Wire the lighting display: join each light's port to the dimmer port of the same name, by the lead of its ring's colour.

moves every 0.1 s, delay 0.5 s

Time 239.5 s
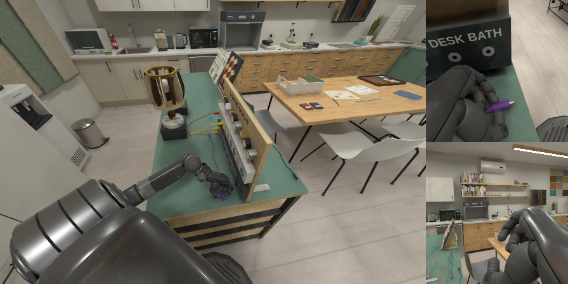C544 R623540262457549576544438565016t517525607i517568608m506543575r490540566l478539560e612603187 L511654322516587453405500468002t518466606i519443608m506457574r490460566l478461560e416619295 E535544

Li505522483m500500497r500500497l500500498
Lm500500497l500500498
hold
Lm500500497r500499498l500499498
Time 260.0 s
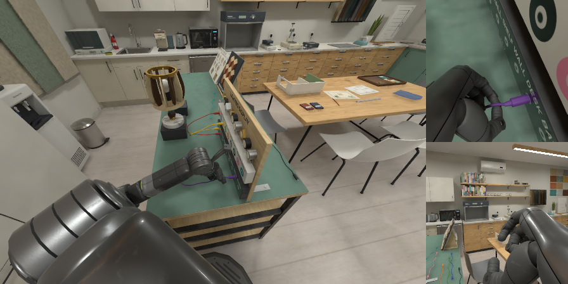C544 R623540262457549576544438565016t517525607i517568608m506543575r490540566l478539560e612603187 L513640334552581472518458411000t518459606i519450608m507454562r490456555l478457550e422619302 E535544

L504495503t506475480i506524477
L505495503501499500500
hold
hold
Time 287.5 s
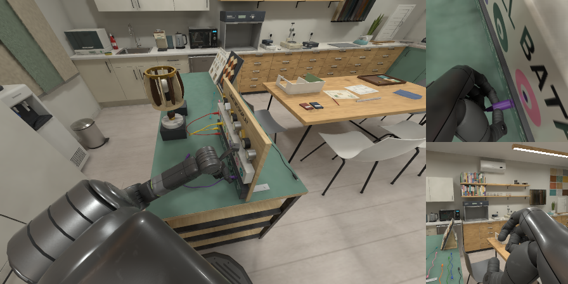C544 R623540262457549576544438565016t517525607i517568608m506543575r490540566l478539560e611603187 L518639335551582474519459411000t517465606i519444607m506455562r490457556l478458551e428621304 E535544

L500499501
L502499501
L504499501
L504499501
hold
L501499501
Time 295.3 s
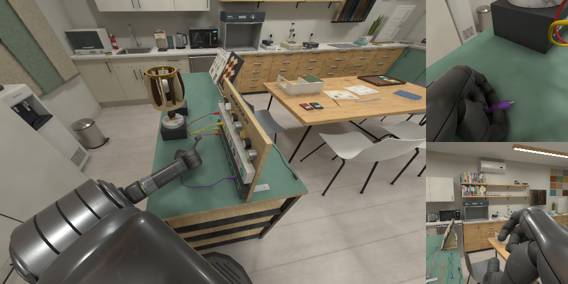C544 R623540262457549576544438565016t517525607i517568608m506543575r490540566l478539560e612603187 L464654380519586547592501461000t518465606i519444608m506457570r490460562l479460555e417619298 E535544

L499492501498504498500m500499497r500499498l500499498
L500480501497508497500e484487505
L506467498496513495500t503478485i505522484e479482508
L513461493495517494500t502482488i504519487m500499498r499499499l500499499e481481509
L520461488494519494500t502486491i503515490m500499498r499499498l500499498e486484509
L524461486494519495500t501488493i503513492l500499499e491485511
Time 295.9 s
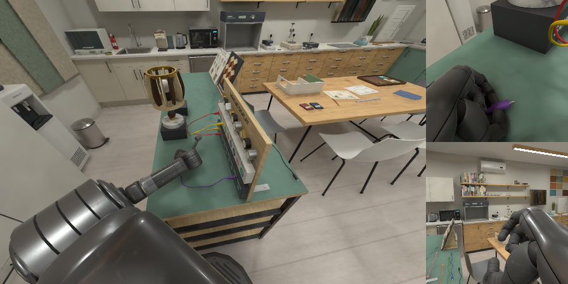C544 R623540262457549576544438565016t517525607i517568608m506543575r490540566l478539560e612603187 L464654380520586546592500460000t518465606i519444608m506457565r490459558l478459552e416618298 E535544

L527464485493519495500t501489494i502512493r500498499e496487514
L528464486493519495500t501486492i503514491m500500501l500501501
L528466486492519496500t501488493i502513492r500499501
L528466485492519496500
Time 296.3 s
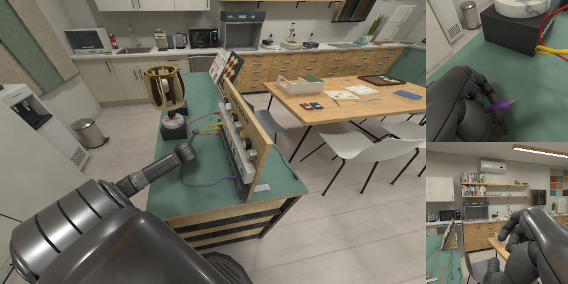C544 R623540262457549576544438565016t517525607i517568608m506543575r490540566l478539560e612603187 L468641377533587536583492444000t518465606i519444608m506455562r490458556l478458551e409611301 E535544

L528467485492518497500t503487493
L528467485492519497500t503485491i502515491l501500500
L529468485492519497500t504482489i503517489e515486527
L531471486492519498500t504480487i503519487e513479529
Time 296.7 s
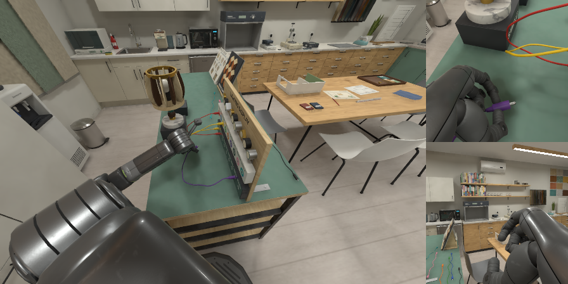C544 R623540262457549576544438565016t517525607i517568608m506543575r490540566l478539560e612603187 L479627371546587518565481426001t517465606i521444608m506455562r490457555l478458550e409607307 E535544

L533483489492519499500t504478485i505521485e511476528
L533497492492518499500t504476483i505522483e514485521
L526510496493515499500e514497511
L517514500495510499500e511504504
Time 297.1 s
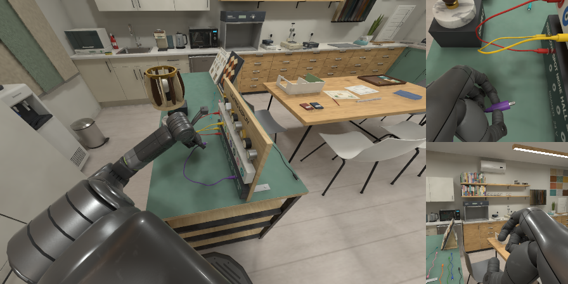C544 R623540262457549576544438565016t517525607i517568608m506543575r490540566l478539560e612603187 L490614364551586496544470415001t517465606i519444608m506455562r490457556l478458551e414603317 E535544

L508511501497505499500t503479487i504520486
L502504501t502484490i503516489m500500499r500499498l500499499
Lt502488493i503513492
L499499500500500500500t502489494i502511493r500500499
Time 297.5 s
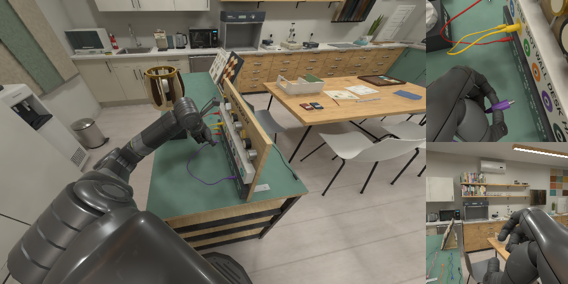C544 R623540262457549576544438565016t517525607i517568608m506543575r490540566l478539560e612603187 L503609358548584475521461411001t518465606i519444608m506455562r490457556l478458551e420597325 E535544

hold
hold
Lm500500501r500500501l501501501
L502499501500500501500
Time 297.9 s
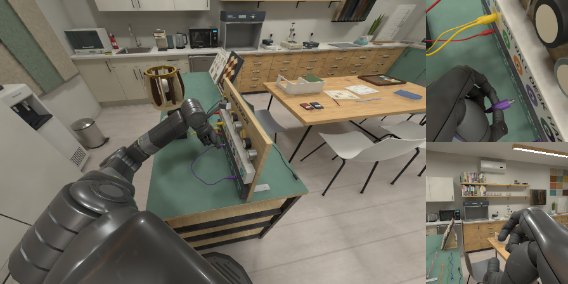C544 R623540262457549576544438565016t517525607i517568608m506543575r490540566l478539560e612603187 L506613358547582468515457411001t518465606i519444608m506455562r490456555l478458550e421598325 E535544

L506497501
L510496501500501502500
L512496501
L511497501
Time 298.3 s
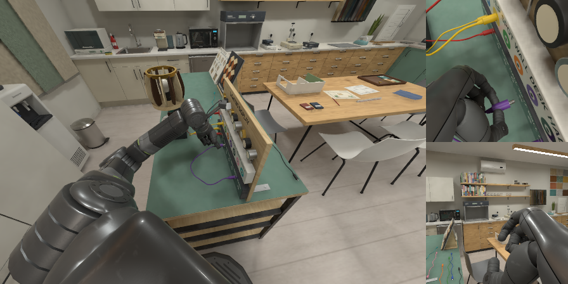C544 R623540262457549576544438565016t517525607i517568608m506543575r490540566l478539560e612603187 L506613358547582468515457411001t518465606i519444608m506455561r490457554l478457550e421598325 E535544

L509498502
L507500501
L506500502
L505499501
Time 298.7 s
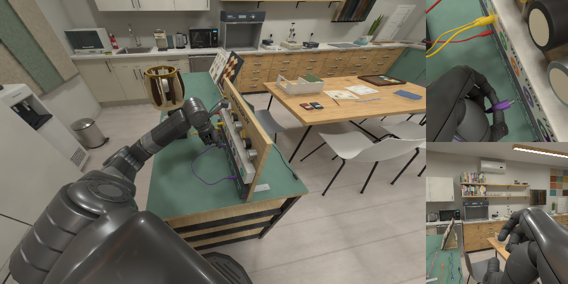C544 R623540262457549576544438565016t517525607i517568608m506543575r490540566l478539560e612603187 L508612359545583468515457411001t518465606i519444608m506455562r490457555l478458550e425598327 E535544

L505499501
L505499500500499500500t502487493i503512493
L505499500t502485491i503515491
Lt503482490i504517489
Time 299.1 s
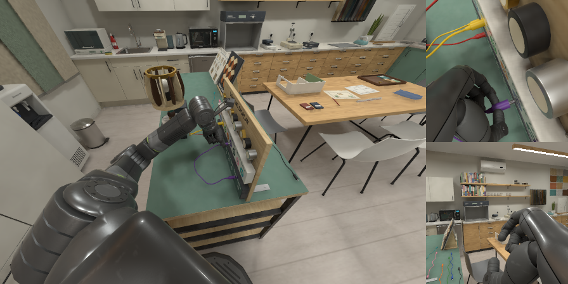C544 R623540262457549576544438565016t517525607i517568608m506543575r490540566l478539560e612603187 L512611359545583468515457411001t518465606i519444608m506455562r490457555l478458550e429599329 E535544

Lt503480488i504519487
Lt504478486i505521485
Lt504476483i505523482
hold
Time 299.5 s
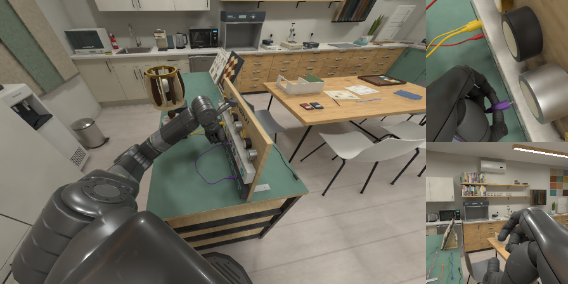C544 R623539262457549576544438565016t517525607i517568608m506543575r490540566l478539560e612603187 L514611359545583468516457411001t517465606i518444608m506455562r490457555l478458550e431599329 E535544

L504500499500500500500
L506499499500499500500
L509498499500498500500e504495505
L511498499500498500500e504493506
